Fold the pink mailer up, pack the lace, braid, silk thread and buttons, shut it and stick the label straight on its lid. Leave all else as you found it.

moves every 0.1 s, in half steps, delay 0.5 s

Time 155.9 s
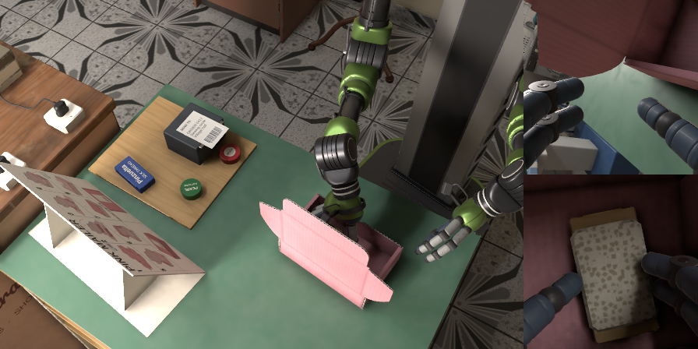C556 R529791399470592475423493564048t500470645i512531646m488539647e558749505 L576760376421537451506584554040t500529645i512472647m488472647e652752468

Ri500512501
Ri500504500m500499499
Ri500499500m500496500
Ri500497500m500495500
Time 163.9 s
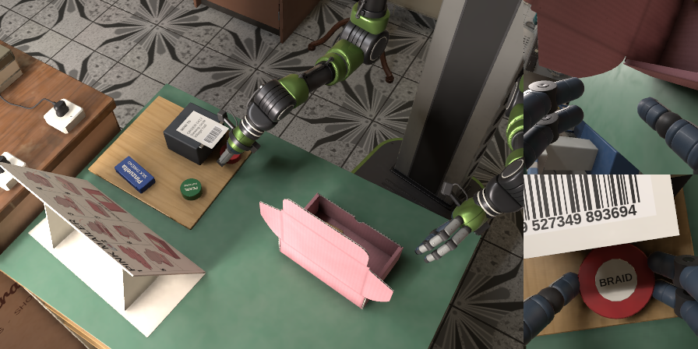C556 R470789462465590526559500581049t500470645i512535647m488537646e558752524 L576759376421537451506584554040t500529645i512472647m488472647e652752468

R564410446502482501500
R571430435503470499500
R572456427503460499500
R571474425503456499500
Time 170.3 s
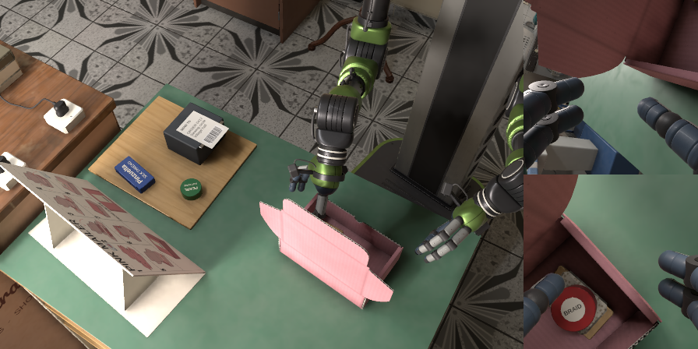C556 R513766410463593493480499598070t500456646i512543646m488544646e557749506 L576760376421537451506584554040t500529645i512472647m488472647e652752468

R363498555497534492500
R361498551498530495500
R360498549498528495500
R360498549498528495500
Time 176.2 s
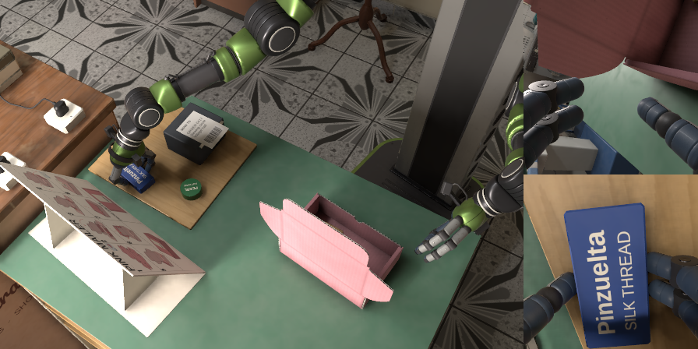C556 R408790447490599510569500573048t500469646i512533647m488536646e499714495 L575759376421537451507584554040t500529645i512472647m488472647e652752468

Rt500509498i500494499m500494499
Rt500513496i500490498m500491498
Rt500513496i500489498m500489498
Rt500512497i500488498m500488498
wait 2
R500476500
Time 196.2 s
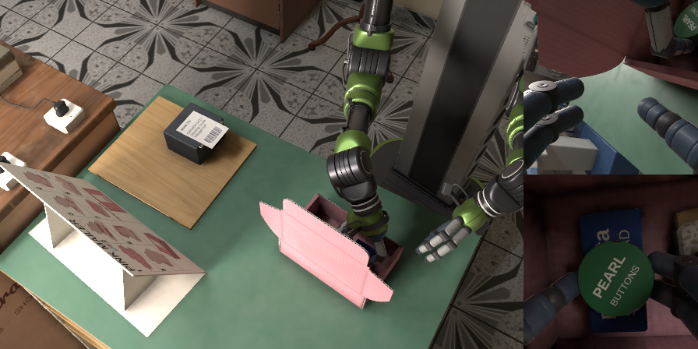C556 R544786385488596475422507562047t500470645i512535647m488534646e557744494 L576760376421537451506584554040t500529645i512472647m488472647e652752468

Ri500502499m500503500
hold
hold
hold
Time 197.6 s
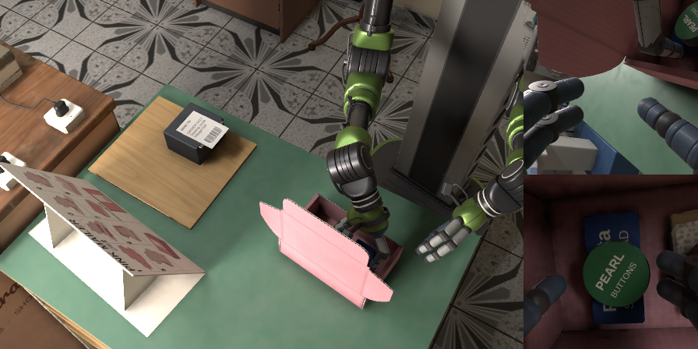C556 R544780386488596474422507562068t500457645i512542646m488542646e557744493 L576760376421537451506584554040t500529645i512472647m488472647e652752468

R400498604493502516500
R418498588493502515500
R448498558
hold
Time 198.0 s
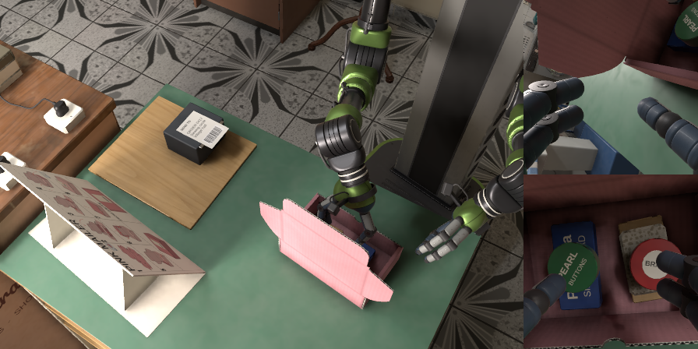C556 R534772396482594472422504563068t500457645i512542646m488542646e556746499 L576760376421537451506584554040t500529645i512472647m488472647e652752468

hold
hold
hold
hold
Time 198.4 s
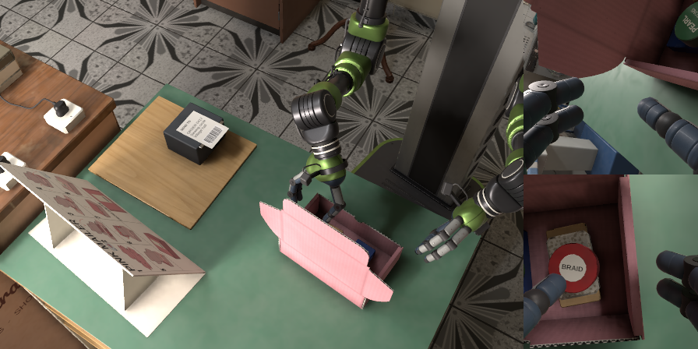C556 R519772411474591467423501563068t500457645i512542646m488542646e556750511 L576759376421537451506584554040t500529645i512472647m488472647e652752468

hold
R501494503 L501494503
R502482501e500482500 L501480503e500482500
R502464501e500464500 L502462501e499464497
R502446501e498448499 L500446500e499448497
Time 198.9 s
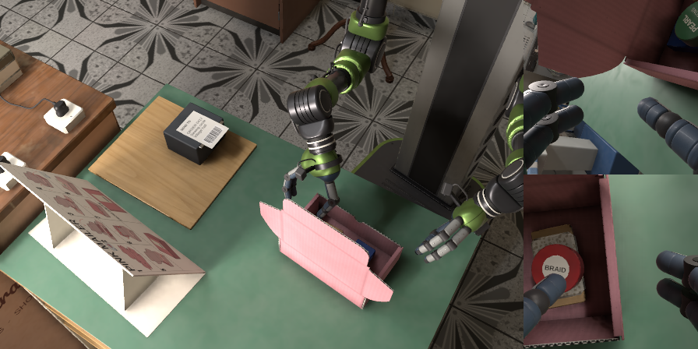C556 R517772413473591467423500564068t500457645i512542646m488542646e556751513 L576760376421537451506584554040t500529645i512472647m488472647e652752468

R501440503e498442499 L501442503e499444497
R501446503e500444500 L501446503e500444500
R499460502e500458500 L501460503e500456500
hold
hold
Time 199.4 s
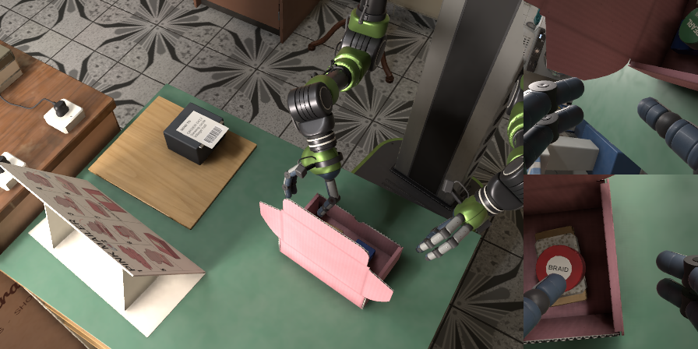C556 R517768413473591467423500564068t500457645i512542646m488542646e556749513 L576756376421537451506584554040t500529645i512472647m488472647e652750468

hold
R501498503
hold
hold
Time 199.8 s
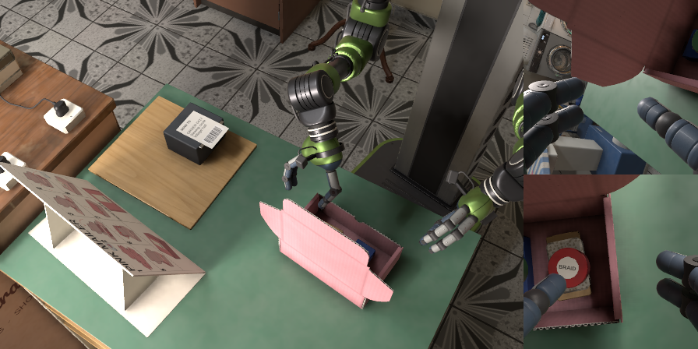C556 R517760413473591467423500564068t500457645i512542646m488542646e556740513 L576748376421537451506584554040t500529645i512472647m488472647e652742468

R502538501t500509500i500492500m500491500 L468480503493496492500t500509500i500491500m500491500
R502576501500498500500t500512500i500488500m500488500 L434462505485492484500t500510500i500490500m500490500
R504596502t500512500i500488500m500488500 L403446507479488478500
R501590503t500501500i500499500m500499500 L394440507478486475500
R501578503t500505499i500496499m500496499 L391438508477486474500
R501570503t500504500i500495500m500495500 L391438508477486474500
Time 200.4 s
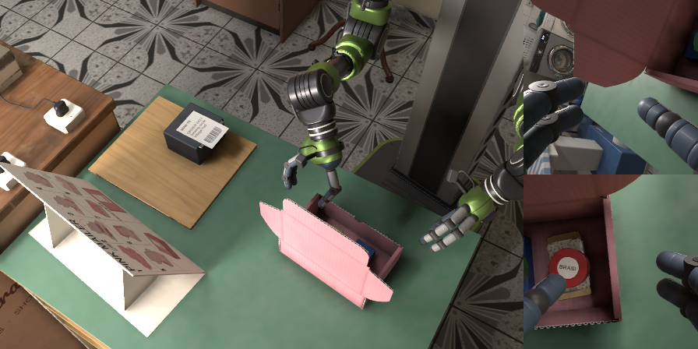C556 R517760413473591468423500564068t500457645i512542646m488542646e556739514 L576748376421537451506584554040t500529645i512472647m488472647e652741468

R501566503i500496500m500495500 L391438508477488474500
R501560503t500499501i500500501m500500501 L391442503478488477500
R501544503t500505499i500496499m500496499 L394462487482490481500
Rt500501500i500498500m500498500 L400482473
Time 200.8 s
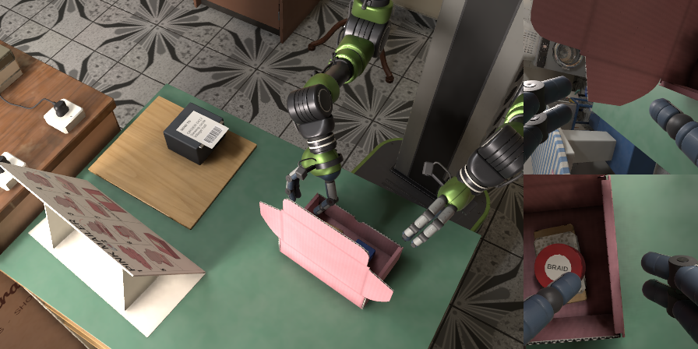C556 R517772412473591468422500563045t500469645i512531646m488531647e558740516 L564741376428540444513588547058t500539645i512463647m488463647e649741460

Rt500504499i500497499m500496499 L429496472494496493500
Rt500499501i500500501m500500501 L462498483
L487498494
hold
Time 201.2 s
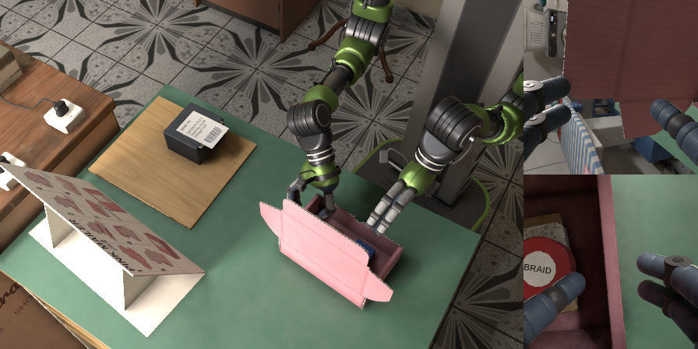C556 R517783413473591468422500563039t500472645i512528646m488528647e558740518 L546732376438542434523590536059t500539645i512462647m488463646e635740449

hold
hold
hold
hold
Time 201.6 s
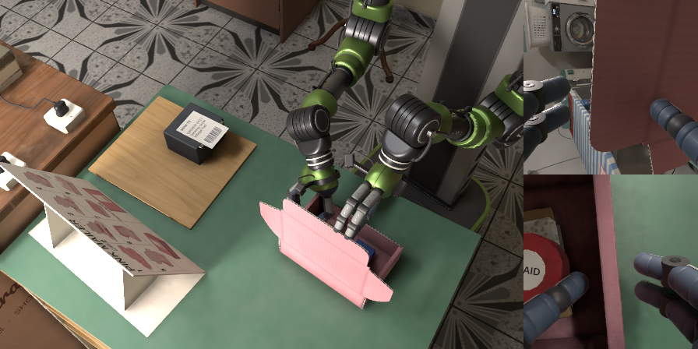C556 R517787413473591467422500563033t500475645i512525646m488525646e559740518 L533730372443542429527591533059t500539645i512462647m488463646e623737443

R500500500 L501498503
L501498503
hold
hold
Rt500505500i500495500m500495500 L493504492
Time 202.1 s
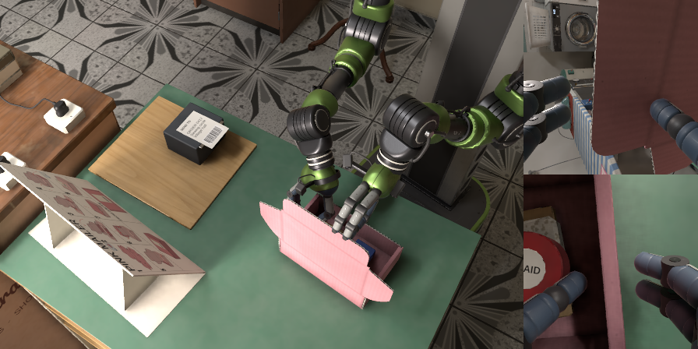C556 R517787413473591467422500563036t500473646i512526647m488526647e559740518 L533730372443542429527591533059t500539645i512462647m488463646e623737443

Ri500494500m500494500 L488510483
Rt500506500i500494500m500494500 L488524483
Rt500506500i500494500m500494500 L493536490
Rt500506500i500494500m500494500 L499544497
Rt500506500i500494500m500494500 L503544503497500501500
Rt500506500i500494500m500494500 L508532510489500510500
Rt500506500i500494500m500494500 L512520517476502520500
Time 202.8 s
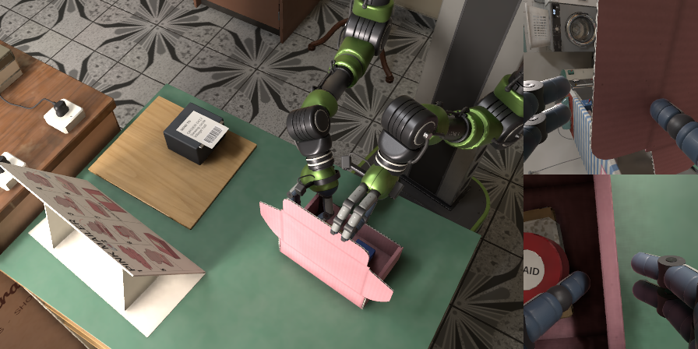C556 R517787413473591467422500563029t500477646i512522647m488523647e559740518 L532731371443542429527591533059t500539645i512462647m488463646e622737442

R499502502t500506500i500494500m500494500 L517510521465502528500
R502506501t500503500i500499499m500499499 L517508521462500531500
R502508501t500510495i500491496m500491496 L517508521459500532500
Rt500520489i500483492m500483492 L516510518458500534500
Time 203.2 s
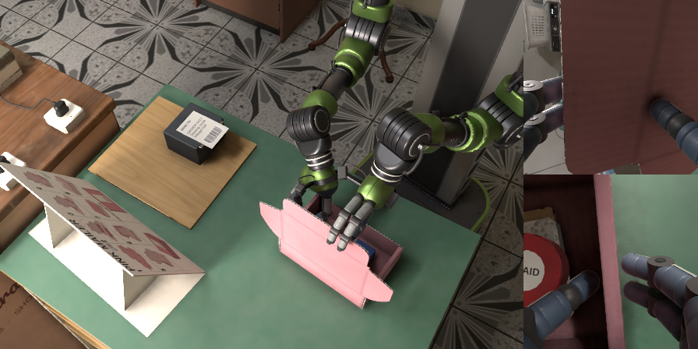C556 R517787412473591467422500563015t500484646i512516647m488516647e559740518 L531737369443542429527591532059t500539645i512462647m488463646e624737443

Rt500526484i500477489m500477489 L514514517458500534500
L514516517458500534500t500500501i500502500
L514518517458502534500t500501501
L515518516457502533500m500502500
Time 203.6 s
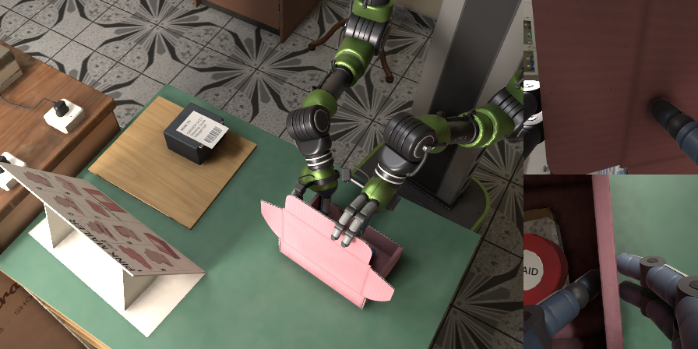C556 R517787413473591467422500563007t500488646i512512648m488512648e559740518 L533739372439524424515597518061t500539645i512461647m488461647e634740450

L513524515456502535500t500502501
L511530514458500534500i500503499
L508534512461502533500t500503501m500503500
L507538510464502530500t500504501
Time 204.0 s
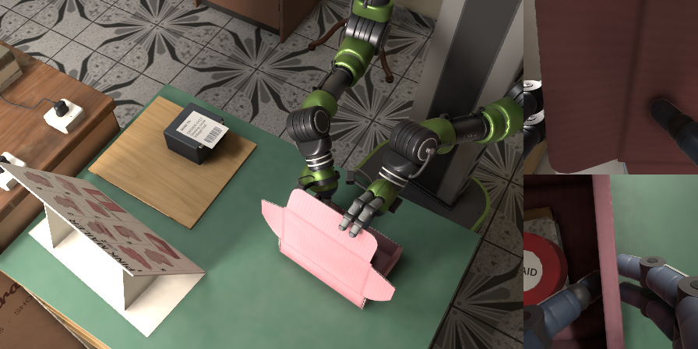C556 R517787412473591467422500563003t500491645i512511646m488511646e559740518 L535740374438497422498600497060t500538645i512461647m488461647e646741456

L504546511470504524500t500506501
L502552510480504515500t500506500
L503550508497502503500t500506500
L504542506514500489500t500506500
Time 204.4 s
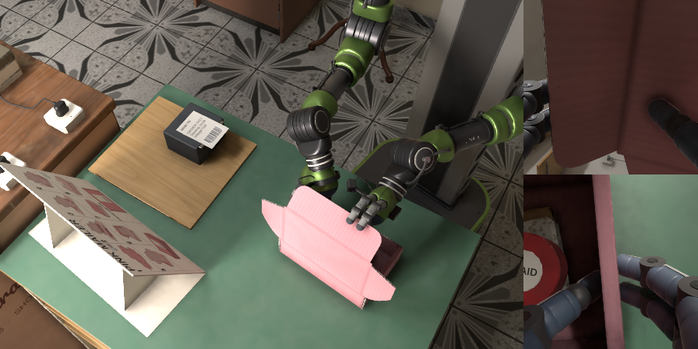C556 R517787412473591467422500563003t500491645i512511646m488511646e559740518 L537743376441468426480595475058t500537646i512461647m488461647e651741459

L505534504527500479500i500503500m500503499
L505532504535500472500t500499500i500504500
L503530503538500469500t500497499
L501532503541500468500i500505500m500505499
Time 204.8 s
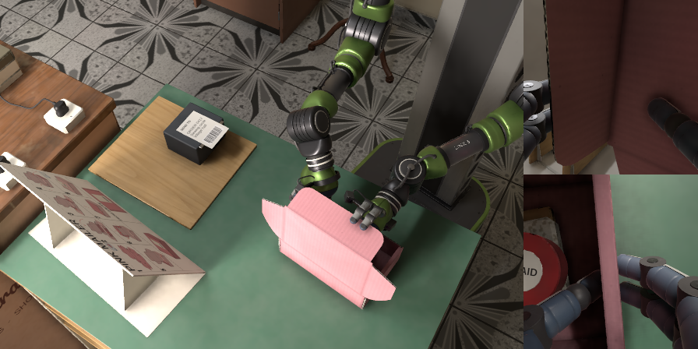C556 R517787412473591467422500563003t500491644i512511646m488511646e558740518 L538749378447448433468585459059t500538646i512462646m488462647e649741458

L497532497541500468500t500498500i500506500
L491532491538502469500t500499500
L490526489530502476500m500506500
L491518491i500506500
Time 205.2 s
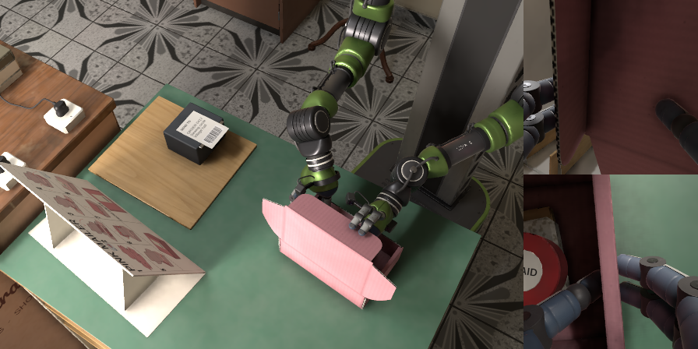C556 R517787412473591467422500563003t500491645i512511646m488511646e559740518 L538755379443460429475592468065t500543646i512460646m488460647e651741459

Li500506500
Lm500505500
hold
L500500500501500498500
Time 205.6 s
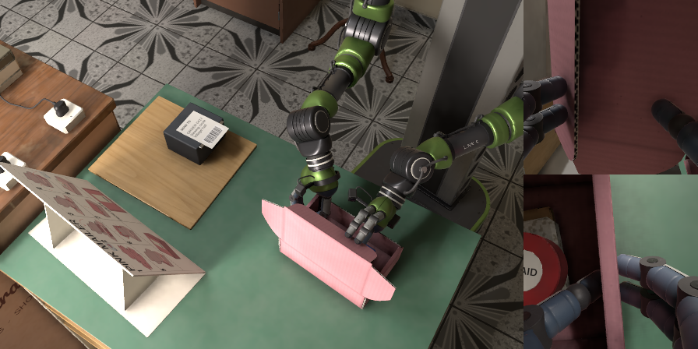C556 R517787412473591467422500563003t500491644i512511646m488511646e559740518 L538760378438486423491599489062t500540645i512460647m488461646e652741459

Lm500503500
Li500503499
R502500501500500500500 Lm500502500
Li500502499
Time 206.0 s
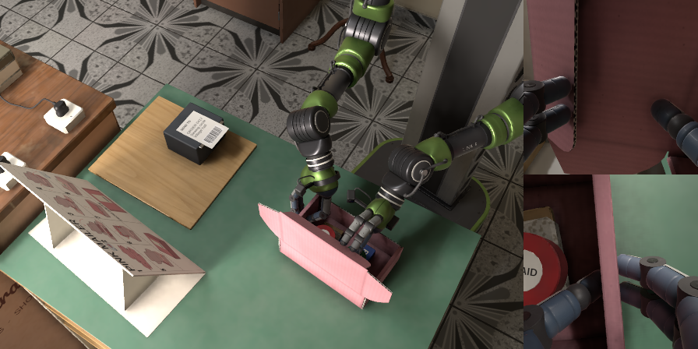C556 R517787412473591467422500563003t500491644i512511646m488511646e559740518 L537763377437495422497600497059t500539645i512463647m488463646e650741458

hold
Li500501500m500501500
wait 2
Li500501500m500501500
Li500500501
Rt500522487i500480490m500479490
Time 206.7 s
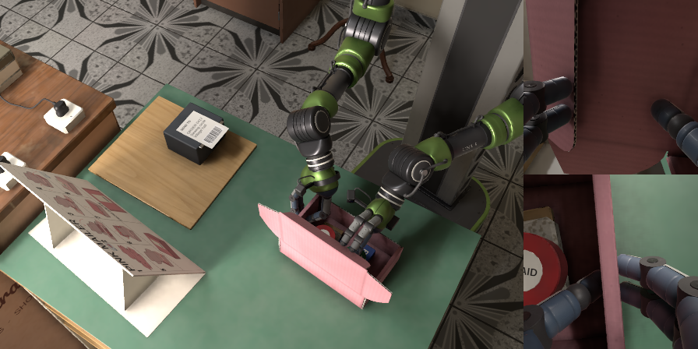C556 R517787412473591467422499563003t500491644i512511646m488511646e559740518 L537763377437496423498600497059t500539645i512464646m488463647e650741458

Rt500510495i500490496m500490496 L513498515
Rt500499500i500501500m500501500 L531496534i500501500
Rt500499500i500502500m500502500 L550494549502500501500
Rt500498500i500503500m500503500 L563492555505500502500i500501499
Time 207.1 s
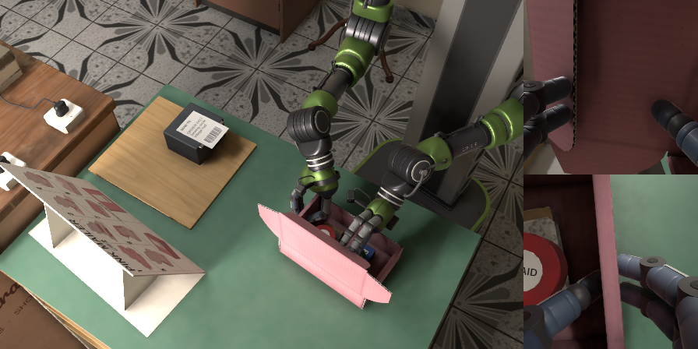C556 R517787412473591467422499563003t500491644i512511646m488511646e559740518 L537763377437496422498600497059t500539645i512463646m488463647e650741458

R500498500t500497500i500503500m500503500 L569490538516502507500m500501499
Rt500490500i500509500m500509500 L569490513529504513500m500499500
R499468502t500481500i500516500m500516500 L564490489538504517500i500499500
R499428502t500477500i500522500m500522500 L559490476544504520500
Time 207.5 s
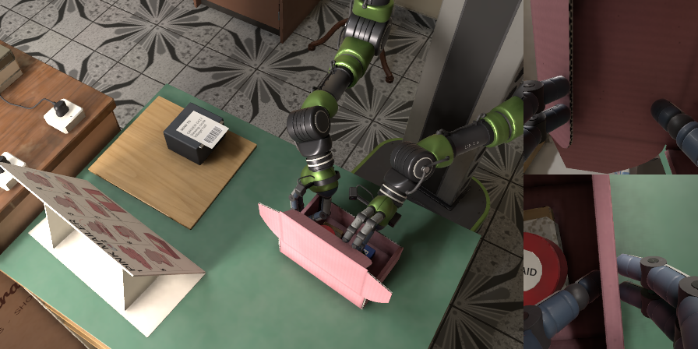C556 R517787413473591467422500563006t500489645i512512647m488512647e559740518 L539762380437496422498600497060t500539645i512462647m488462647e652741459

R496398514492496503500t500483500 L555488470546504521500
R489388528484488506500 L552488467546506521500
R484402545475482511500 L550488468546506521500
R481420557467476514500 L544488470545506522500
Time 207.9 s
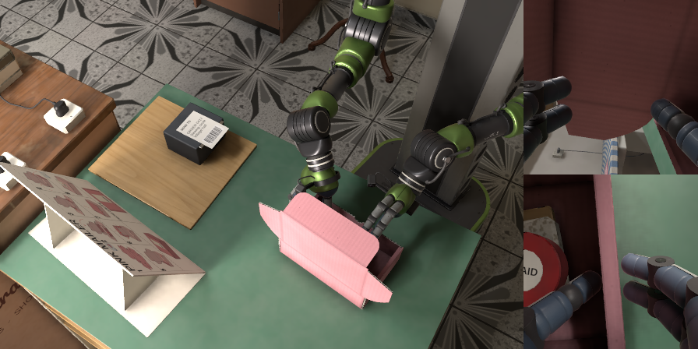C556 R517787412473591467422500563020t500482645i512519647m488519647e559740518 L550762385436502423494600507059t500539645i512463646m488463646e663740464

R476436557465474515500 L536486470547506523500
R474448552462472516500 L527488470547506523500
R474460534462472516500 L519488471547506521500
R472470514462472516500 L514490473546506521500
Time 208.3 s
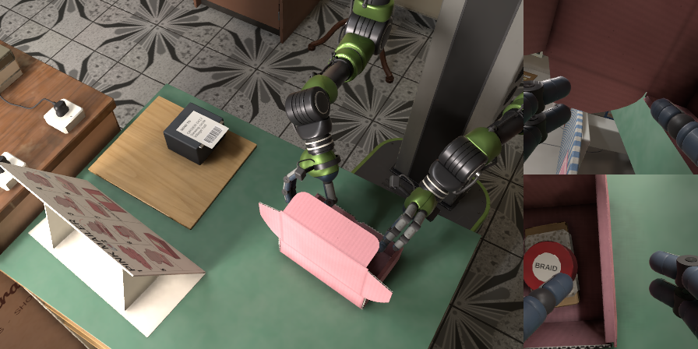C556 R516772414473588462420501560058t500462645i512537647m488537647e559740519 L559761380433514427484593532060t500539645i512462646m488462647e664739471

R471478496461472518500 L510490474546506521500
R471486482461472518500 L507490475546506521500
R469488475461472518500 L504490476546506521500
R469490471462472516500 L504492476546506521500
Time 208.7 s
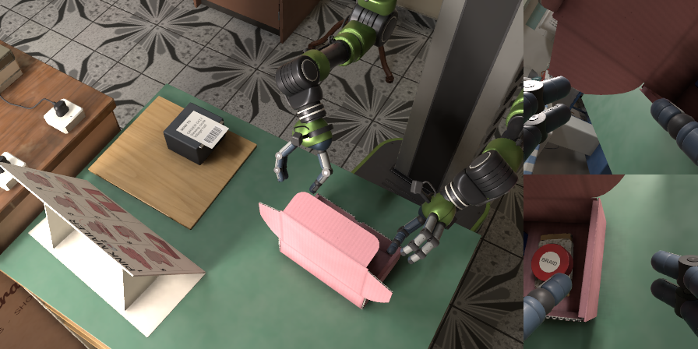C556 R512762423473577442412505547059t500462645i512538647m488538647e563741528 L564759375429524434475579555060t500539645i512462646m488462647e659739473

R469490471462472516500 L503492475546506521500
R470492469462472516500 L503492475546506521500
R478492477470478513500 L503492475548506520500
R486494487 L503492475548506520500
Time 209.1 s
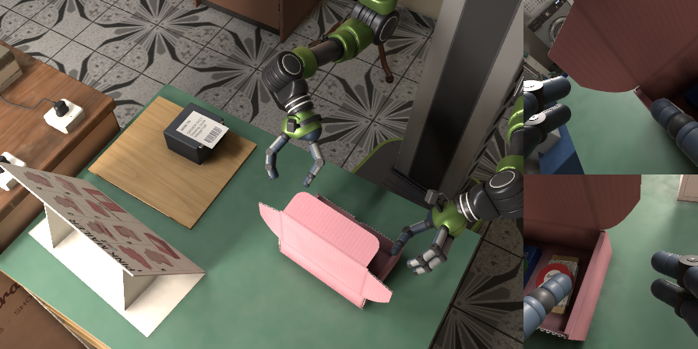C556 R507758421477560423405505532059t500462645i512538647m488538647e564741530 L565758371424531443469559574060t500539645i512462646m488462647e652741467

L503492475546504521500
L502490477546504521500
L502492481535504516500
L502494490522504510500
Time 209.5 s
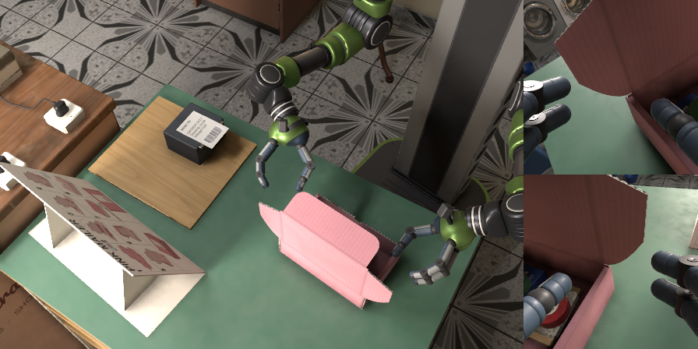C556 R503757416486541410401501516059t500462645i512538647m488538647e559741526 L566757367418535455466535588060t500539645i512462646m488462647e648741459

L502498496
hold
hold
hold
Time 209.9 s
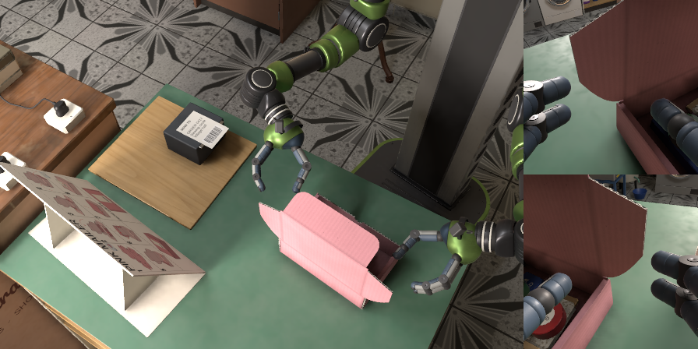C556 R501756415489536407401500512059t500462645i512538647m488538647e556740524 L566756364413536466467507594060t500539645i512462646m488462647e645741449

hold
hold
hold
hold
R492498483 L483498490
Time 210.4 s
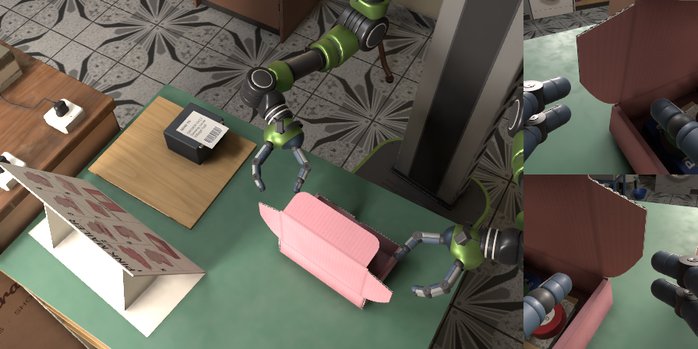C556 R501756415489536407401500512059t500462645i512538647m488538647e556740524 L566756362412536470468500595060t500539645i512462646m488462647e644741446

R483496464 L467496476
R476496447 L453496463
R471498443 L450498460500498500500
R476498441500502500500 L448498465
R489498442499504502500 L445498475500494500500
R512498448499510502500 L447498500500490500500
R531498455500516500500 L449498521500484500500
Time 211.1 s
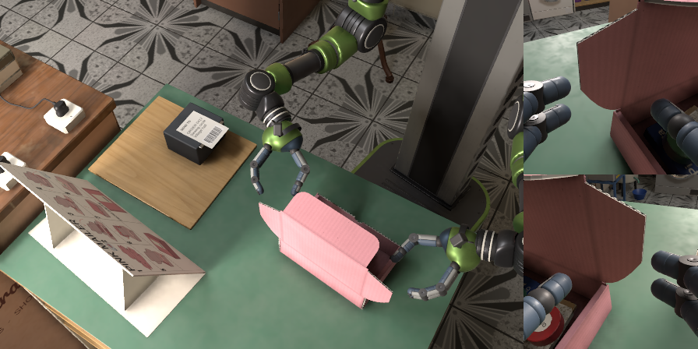C556 R500756412489536407401500512059t500462645i512538647m488538647e555740522 L563755360412536470468500595060t500539645i512462646m488462647e643740444

R534498463500526500500 L455498528500474500500
R527498470498534499500 L464498521500466500500
R520498485498540499500 L481498518500460500500
R516498498498544499500 L494498517499456502500
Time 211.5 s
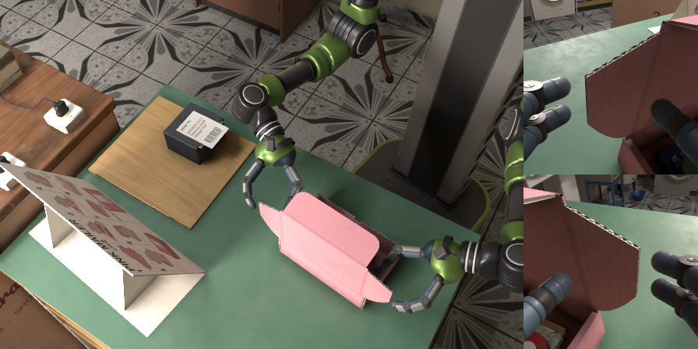C556 R496756402488536408401500513059t500462645i512538647m488538647e549738516 L554756355412536469466500594060t500539645i512462646m488462647e640739437

R518498508500546500500m500499500 L504498520497454501500
R520498514499546502500 L508498521497454501500
R521498512499546502500i500499500 L507498523500454500500
R522500510499546502500m500497500 L505498524500454500500
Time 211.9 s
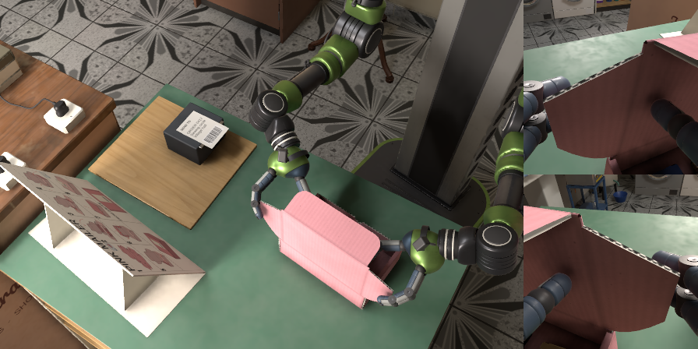C556 R500756395475536410404500527060t500461645i512538647m488539647e552739516 L547756357418536456453500588060t500539645i512462646m488462647e640740442

R523500508500546500500t500499501 L502498525500454500500
R523498508498544499500 L502498525499456502500m500502499
R517496506497532501500 L501496518499468502500
Rm500497499
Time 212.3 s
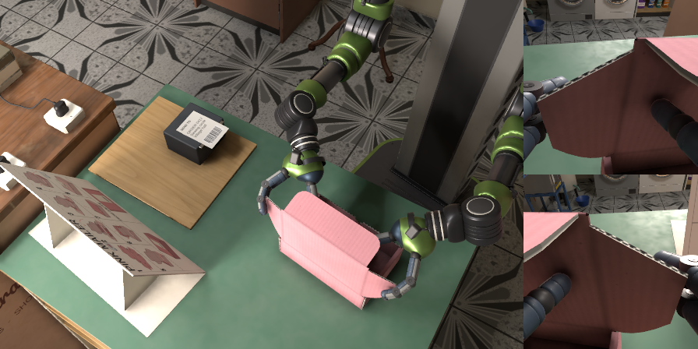C556 R502756396454536419413500550061t500461645i512539647m488540647e559740522 L547756360431536438433500574061t500539645i512462646m488461647e644741452

Lm500502500
L501498503t500501501m500503500
hold
hold
